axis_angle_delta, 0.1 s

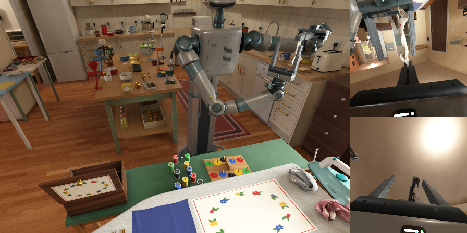R 441 202 1402, 0 0 100, 94 35 0, 97. L 469 218 1444, 35 -94 0, 94 35 0, 2. Base. Camera 1242 -607 1633, -82 21 -54, 27 96 -3

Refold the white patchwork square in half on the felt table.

right position: 1.1 0.7 0.5; gripper: 8.6
left position: 0.0 0.0 0.0; gripper: 0.0
